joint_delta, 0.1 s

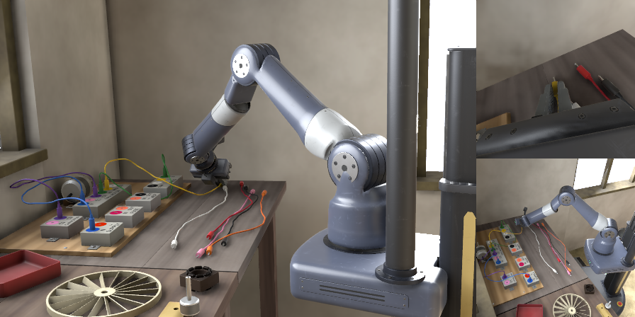R joints 18 61 67 -70 49 -69, 610 -342 16, 12 -78 -61, -99 -15 0, 10. Torso joints 428. Base. Camera -314 1203 458, 48 -86 -20, -88 -48 -4

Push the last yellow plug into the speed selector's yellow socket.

R500494498510504489490 B500500500
